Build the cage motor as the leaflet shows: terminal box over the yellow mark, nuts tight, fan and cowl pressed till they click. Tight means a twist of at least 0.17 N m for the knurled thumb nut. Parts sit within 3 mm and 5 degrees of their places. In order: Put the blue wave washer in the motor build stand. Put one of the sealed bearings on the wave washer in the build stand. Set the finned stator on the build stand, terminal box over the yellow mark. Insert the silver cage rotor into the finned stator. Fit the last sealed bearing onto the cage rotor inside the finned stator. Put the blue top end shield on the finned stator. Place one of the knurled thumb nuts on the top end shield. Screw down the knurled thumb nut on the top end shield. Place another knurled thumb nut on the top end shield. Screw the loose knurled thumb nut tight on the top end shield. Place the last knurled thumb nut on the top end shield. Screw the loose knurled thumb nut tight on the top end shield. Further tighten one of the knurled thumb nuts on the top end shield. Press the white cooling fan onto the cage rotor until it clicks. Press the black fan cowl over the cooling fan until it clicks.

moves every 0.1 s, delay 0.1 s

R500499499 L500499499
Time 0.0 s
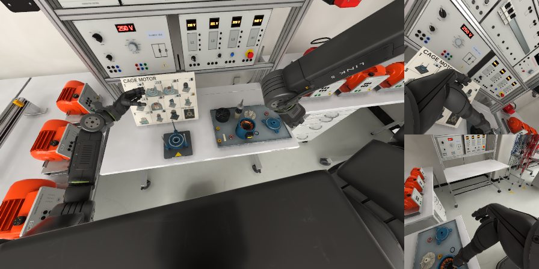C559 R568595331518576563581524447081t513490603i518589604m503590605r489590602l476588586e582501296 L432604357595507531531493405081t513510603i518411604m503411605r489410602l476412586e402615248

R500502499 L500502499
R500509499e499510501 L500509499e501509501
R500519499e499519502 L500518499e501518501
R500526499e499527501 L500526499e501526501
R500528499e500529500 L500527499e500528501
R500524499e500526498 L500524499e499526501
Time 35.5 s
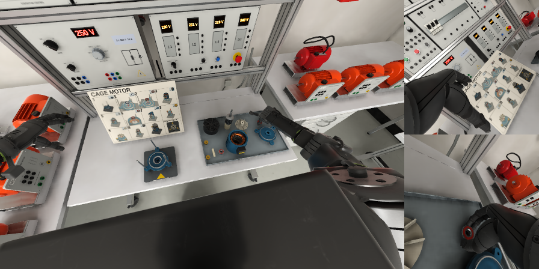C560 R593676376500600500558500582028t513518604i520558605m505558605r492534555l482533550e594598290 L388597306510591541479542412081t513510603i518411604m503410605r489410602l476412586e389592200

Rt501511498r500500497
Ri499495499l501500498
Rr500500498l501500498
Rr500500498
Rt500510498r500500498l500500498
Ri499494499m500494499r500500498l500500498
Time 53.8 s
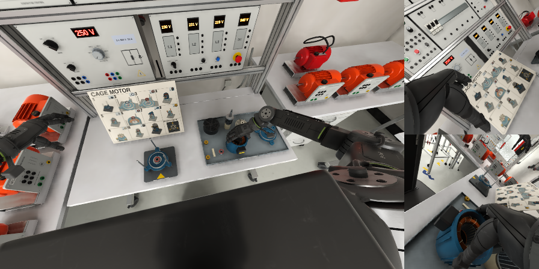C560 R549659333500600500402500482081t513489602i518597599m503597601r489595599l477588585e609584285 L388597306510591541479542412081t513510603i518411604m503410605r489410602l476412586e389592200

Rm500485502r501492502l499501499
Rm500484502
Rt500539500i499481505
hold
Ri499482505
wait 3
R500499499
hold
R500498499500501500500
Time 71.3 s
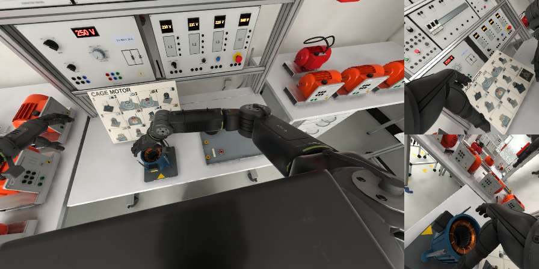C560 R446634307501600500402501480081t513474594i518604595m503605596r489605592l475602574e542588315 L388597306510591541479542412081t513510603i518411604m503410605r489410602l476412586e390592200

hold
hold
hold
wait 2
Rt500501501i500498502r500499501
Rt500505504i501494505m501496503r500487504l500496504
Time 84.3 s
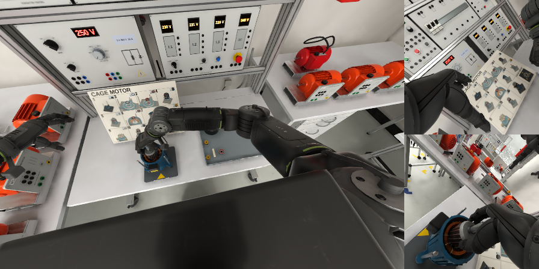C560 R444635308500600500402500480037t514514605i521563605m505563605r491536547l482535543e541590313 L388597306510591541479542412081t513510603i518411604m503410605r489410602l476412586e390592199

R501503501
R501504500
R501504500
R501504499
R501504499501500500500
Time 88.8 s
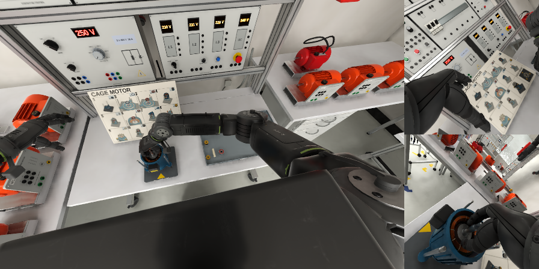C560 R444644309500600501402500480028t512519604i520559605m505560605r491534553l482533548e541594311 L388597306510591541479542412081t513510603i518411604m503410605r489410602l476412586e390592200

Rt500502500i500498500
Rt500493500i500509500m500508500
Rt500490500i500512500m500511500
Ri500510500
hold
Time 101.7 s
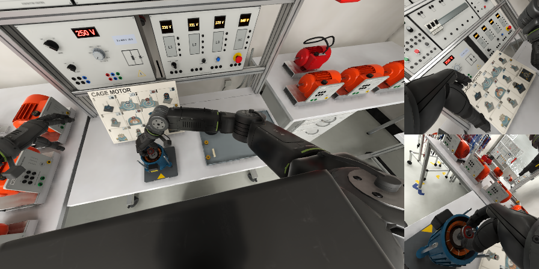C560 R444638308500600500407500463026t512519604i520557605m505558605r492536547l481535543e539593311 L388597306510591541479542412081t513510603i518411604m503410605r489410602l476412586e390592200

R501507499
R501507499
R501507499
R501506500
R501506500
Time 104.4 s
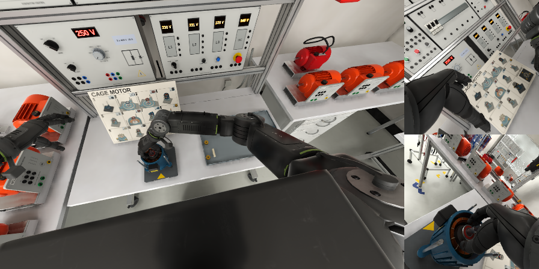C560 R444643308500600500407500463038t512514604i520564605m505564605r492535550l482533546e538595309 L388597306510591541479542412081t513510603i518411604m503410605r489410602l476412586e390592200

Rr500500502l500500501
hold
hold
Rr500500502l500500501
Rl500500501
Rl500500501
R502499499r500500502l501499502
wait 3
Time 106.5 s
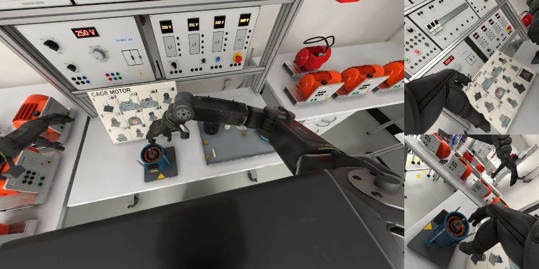C560 R464622314488599499401488489044t512511604i520568605m505567605r492534556l482532550e568593310 L388597306510591541479542412081t513510603i518411604m503410605r489410602l476412586e390592200

R560515515500523509500
R561515515501523508500
R562516515501523507500
R562516515501523506500
R562516516502523506500
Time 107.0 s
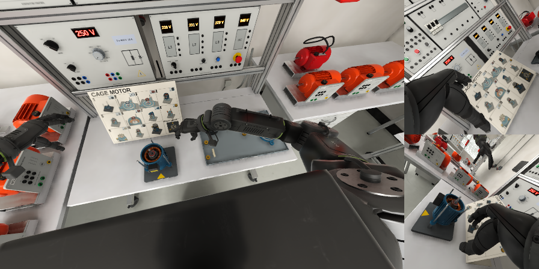C560 R488628321477597505405476521044t512511604i520568605m505567605r492534556l482532550e594594295 L388597306510591541479542412081t513510603i518411604m503410605r489410602l476412586e390592200

R562516516502524505500
R562516515502524504500
R562516515502524503500
R562516515502524502500
R562516516502524501500
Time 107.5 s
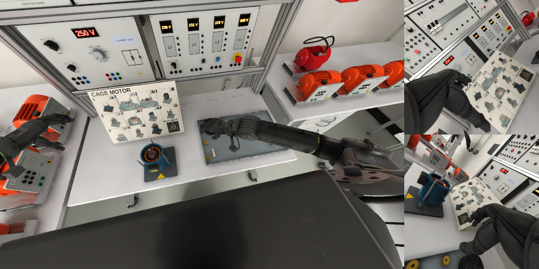C560 R512634328474595515419469550044t512511604i520568605m505567605r492534556l482532550e611588278 L388597306510591541479542412081t513510603i518411604m503410605r489410602l476412586e389592200

R563517516501524500500
R563517517500525499500
R562517517499525499500
R562516517499525498500
R561516517498525497500e508493480
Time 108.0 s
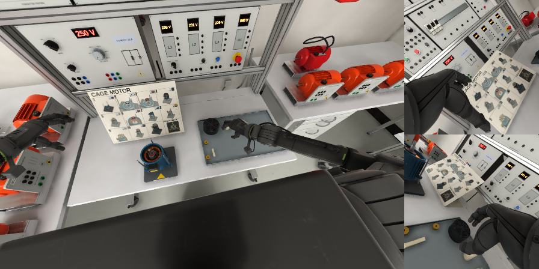C560 R537641335480595523440469574044t512511604i520568605m505567605r492534556l482532550e618583265 L388597306510591541479542412081t513510603i518411604m503410605r489410602l476412586e389592200

R561516517496525496500e506493485
R560516518495525496500
R560515518494524497500
R559515518493524497500
R558515517491524497500
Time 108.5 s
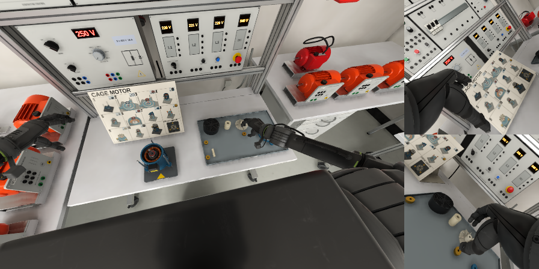C560 R561647342491597522466476591044t512511604i520568605m505567605r492534556l482532550e621580261 L388597306510591541479542412081t513510603i518411604m503410605r489410602l476412586e389592200

R558515517490523497500
R557515517489523497500
R556516517489523498500
R554517516490522499500
R551518515490521499500
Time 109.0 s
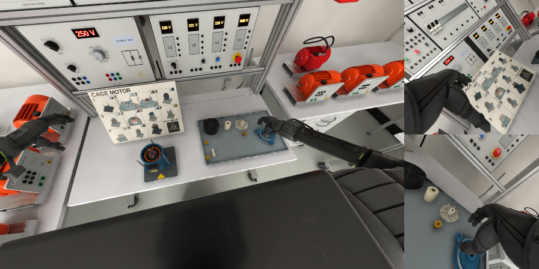C560 R584653349499600510496490599044t512511604i520568605m505567605r492534556l482532550e620579264 L388597306510591541479542412081t513510603i518411604m503410605r489410602l476412586e389592200

R543519512492517500500
R533518509494513500500
R520513505496508500500
hold
R503502500
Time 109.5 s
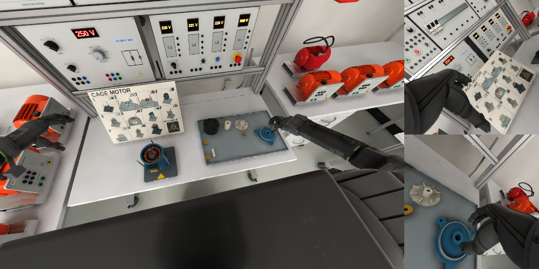C560 R599660353499600500515500599044t512511604i520568605m505567605r492534556l482532550e618582266 L388597306510591541479542412081t513510603i518411604m503410605r489410602l476412586e389592200

hold
hold
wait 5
R499510500501500499500
R499520501
R499528501
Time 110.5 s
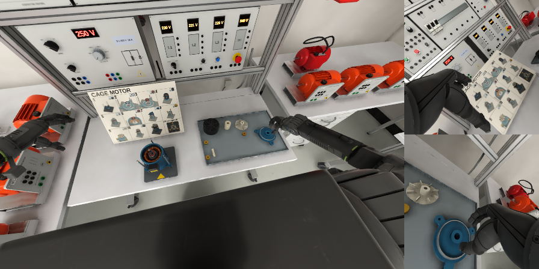C560 R599662353500600500516500599044t512511604i520568605m505567605r492534556l482532550e617585266 L388597306510591541479542412081t513510603i518411604m503410605r489410602l476412586e389592200

R499529501
R499526500
R499520499
R500513499
hold
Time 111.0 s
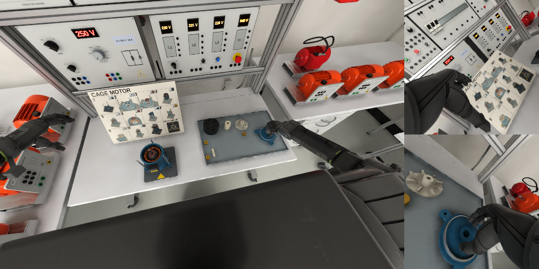C560 R599672353501600500516500599044t512511604i520568605m505567605r492534556l482532550e612592267 L388597306510591541479542412081t513510603i518411604m503410605r489410602l476412586e389592200

R500502499
hold
Rt501500500
hold
Rt501506500i500495500m500495500
Rt500505500
Rt500505500m500495500
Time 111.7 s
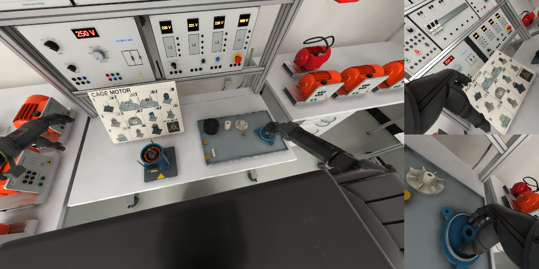C560 R599674353501600500516500599040t513513604i520566605m505565605r492534556l482532550e612593267 L388597306510591541479542412081t513510603i518411604m503410605r489410602l476412586e389592200

Rt500504500i500496500m500495500
Rt500504500i500496500m500495500
Rt500504500i500496500m500495500
Rt500505500i500496500m500495500
Rt500505500i500496500m500500499
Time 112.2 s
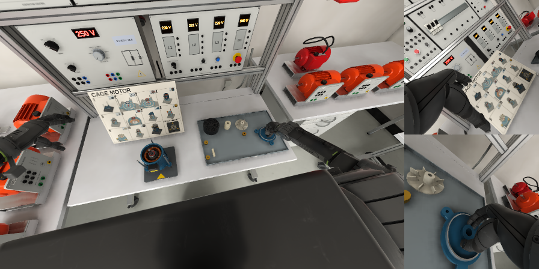C560 R599673354501600500516500599028t513517605i520559605m505558606r492534556l482532550e612593267 L388597306510591541479542412081t513510603i518411604m503410605r489410602l476412586e389592200

Rt500501500i500496501
Rt500504499i499500500m500497499
Rt501509498i499497499m500494499r500500498l500501499
Rt501515496i499495498m500492498l500500498
Rt501516496i499493498m500492498r500500497
Rt501516496l501500498
Rr500500498l501500498
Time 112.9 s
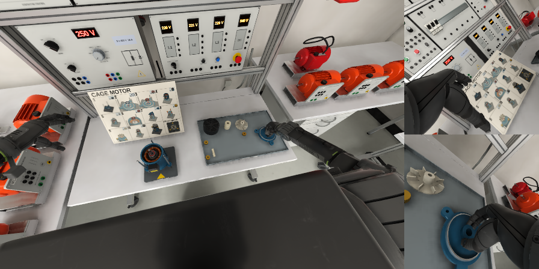C560 R599673353501600500516500599026t512519604i520557605m506558605r492534553l483533548e612593267 L388597306510591541479542412081t513510603i518411604m503410605r489410602l476412586e389592200

Rm499492497r500500498
Rr500500498l500500498
hold
Rm500492498r499500498l500500498
hold
R500497499r500500498l500501498
R500486499
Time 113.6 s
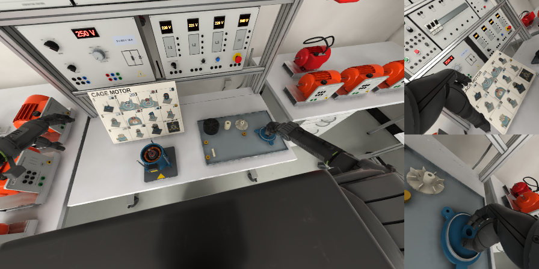C560 R599673353501600500516500599026t512519604i520557605m505557605r492534549l482533544e612593267 L388597306510591541479542412081t513510603i518411604m503410605r489410602l476412586e389592200

R496473498
R483460494500497500500r500501499l500501499
R467454489500494500500e518471498
R451456485500490500500
R441462482500488501500
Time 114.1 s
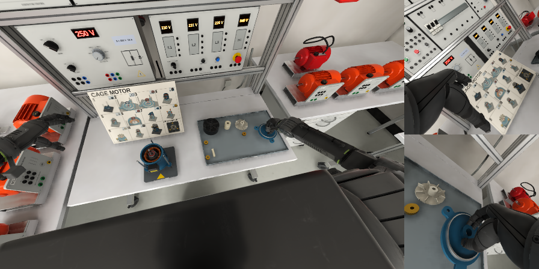C560 R590660351501600501511499599026t513519604i520557605m505557606r492535548l482535543e617584266 L388597306510591541479542412081t513510603i518411604m503410605r489410602l476412586e389592200

R435468480500487501500r499501499l500501500
R433472480500486501500
R432473479500486501500
R431474479500486501500
R431475479500486501500
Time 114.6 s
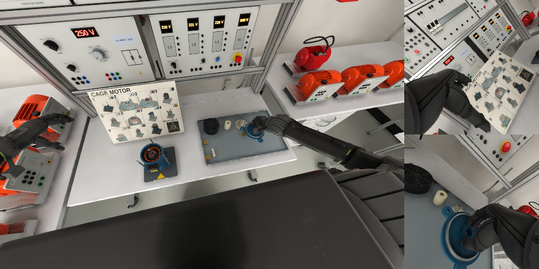C560 R564648343501600501493499600026t513519604i520557605m505557606r491536547l482535543e617585266 L388597306510591541479542412081t513510603i518411604m503410605r489410602l476412586e389592200

R431474480500486500500
R431474480500486500500
R432474480500486500500
R432474479500486501500
R432474479500486501500e464528524
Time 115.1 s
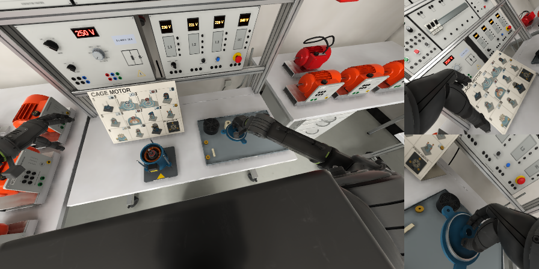C560 R537639336501600501474499597026t513519604i520557605m505557606r491536547l482535543e607597272 L388597306510591541479542412081t513510603i518411604m503410605r489410602l476412586e389592200

R432475479499486501500e462522530
R431474480500486501500e466501550
R431474480500486501500e471472572
R433474480500487501500e469449586
R436475480499487500500e461438586
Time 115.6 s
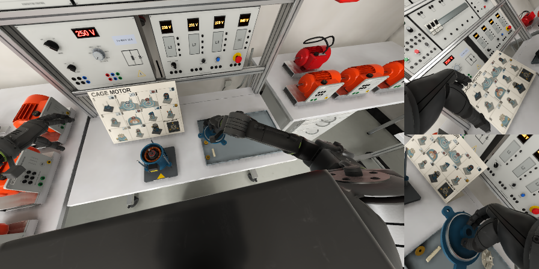C560 R508629328500600501456498590026t513519604i520557605m505557606r491536547l482535543e593596293 L388597306509591541479542412081t513510603i518411604m503410605r489410602l476412586e389592200

R438476480499487500500e451438576
R437475480499487500500e442445563
R436475480499487500500e435449551
R435474479499487500500e431450541
R434474480500487500500e428448532
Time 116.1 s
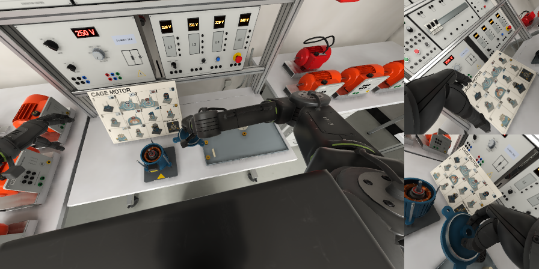C560 R482619320500600501441499581026t513519604i520557605m505557606r491536547l482535543e571574319 L388597306510591541479542412081t513510603i518411604m503410605r489410602l476412586e390592200

R434474480500486500500e427445523
R434475480500486500500e429441515
R433479479499486501500e429450505
R434486480499487501500e436469498
R444504482499489501500t500515497e446492493
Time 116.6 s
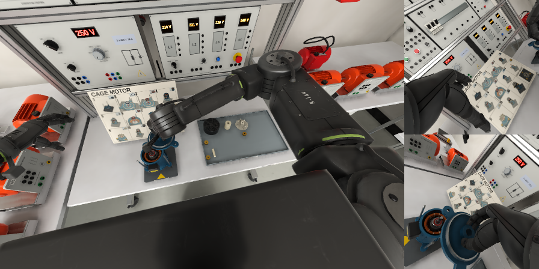C560 R455611312501600501427500568026t513519604i520557605m505557606r491536547l482535543e542554325 L388597306510591541480542412081t513510603i518411604m503410605r489410602l476412586e390592200

R458522487500492501500e459513491
R475533491500495501500e477529492
R488534496e490531494
R497524498e497524496
R500513499e499512498
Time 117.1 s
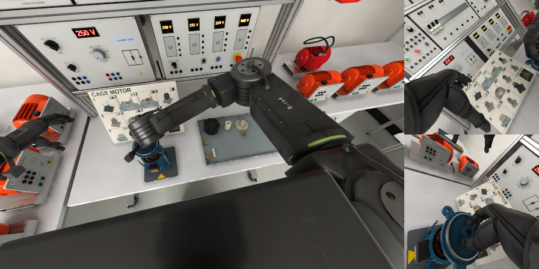C560 R444622309501600500422500562026t512519605i520557605m505557606r491536547l482535543e532562322 L388597306510591541479542412081t513510603i518411604m503410605r489410602l476412586e390592200

hold
hold
hold
R502499499
R502504499501499500500
R502512497503497499500
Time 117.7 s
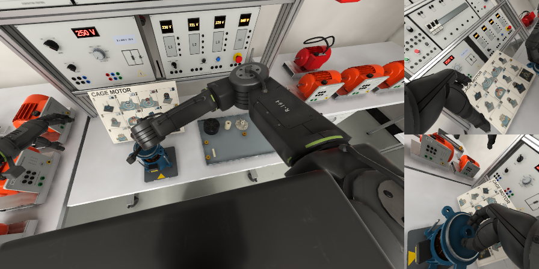C560 R444623309500600500422500562026t512519605i520557605m505557606r491536547l482535543e532563322 L388597306510591541479542412081t513510603i518411604m503410605r489410602l476412586e390592200

R501519496504497498500
R501521496
R501516498
R501510499
hold
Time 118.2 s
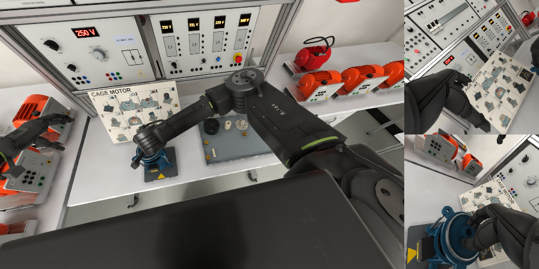C560 R444630308502600504420499560026t512519605i520557605m505557606r491536547l482535543e530567320 L388597306510591541479542412081t513510603i518411604m503410605r489410602l476412586e390592200

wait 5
R502498499
hold
hold
hold
hold
R501501499501499499500
R501503499
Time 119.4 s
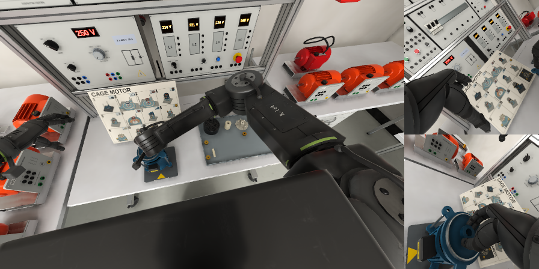C560 R444631308502600504420499560026t512519605i520557605m505557606r491536547l482535543e530567320 L388597306510591541479542412081t513510603i518411604m503410605r489410602l476412586e390592200

R501504499
R501505499
R501505499
R501506499
R501506499
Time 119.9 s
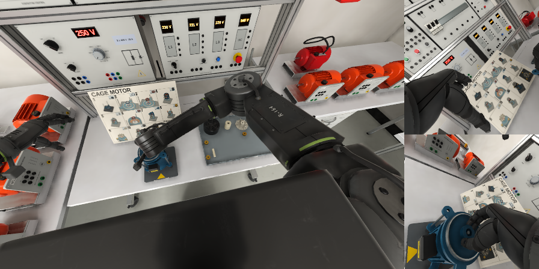C560 R444633308503600505419500559026t512519605i520557605m505557606r491536547l482535543e530568320 L388597306510591541479542412081t513510603i518411604m503410605r489410602l476412586e390592200

R501506499
R502505499e498501499
R502505499e497500499
R501505499
R501506499
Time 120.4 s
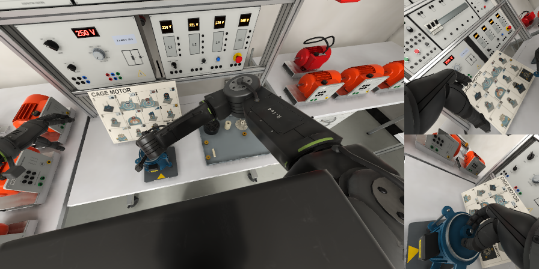C560 R444636308503600505419500559026t512519605i520557605m505557606r491536547l482535543e529569319 L388597306510591541479542412081t513510603i518411604m503410605r489410602l476412586e390592200

R501506499
R501505500
R501503500
hold
R501499499
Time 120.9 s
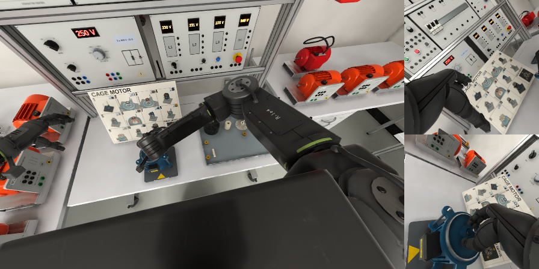C560 R444638308503600505419499559026t512519605i520557605m505557606r491536547l482535543e529570319 L388597306510591541479542412081t513510603i518411604m503410605r489410602l476412586e390592200

hold
hold
hold
hold
hold
Rt500512497i500495499m500493498
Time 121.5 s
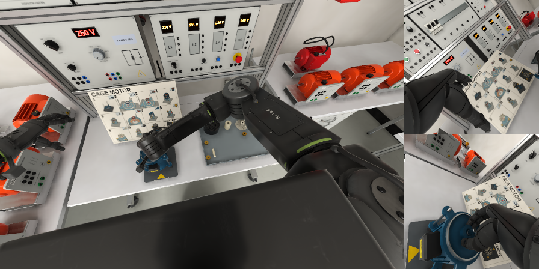C560 R444638308503600505419499559028t512518605i520559605m505559606r491536547l482535543e529570319 L388597306510591541479542412081t513510603i518411604m503410605r489410602l476412586e390592200

R502500500t500505499i500498499m500497499
Rt500499500i500501500m500501500
Rt500499500
Rt500498500i500502500m500502500
Rt500498500i500502500m500502500
Rt500495500i500505500m500506500r500500501l500500501
Rt500493500i500506501m500506500l500498502
R501499499i500504500r500498505l501497503
Rt500495500r500499503l500499503
Rt500499500i500502500l500500502
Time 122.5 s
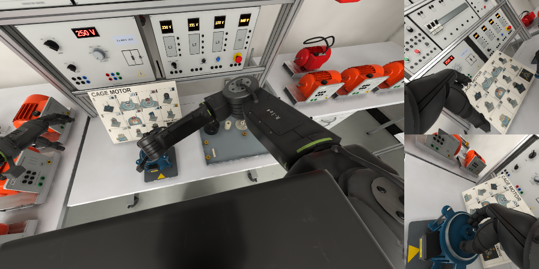C560 R444638308503600505419499559041t512511605i520564605m505566606r491534550l482533545e529570319 L388597306510591541479542412081t513510603i518411604m503410605r489410602l476412586e390592200

Rt500502500r500500502l500500501
Rl501500501
Rl501500501
Rr500500502l501500501
Rl500500501
Rr500500502l500500501
R501494499l500500501
R501482499l500500501
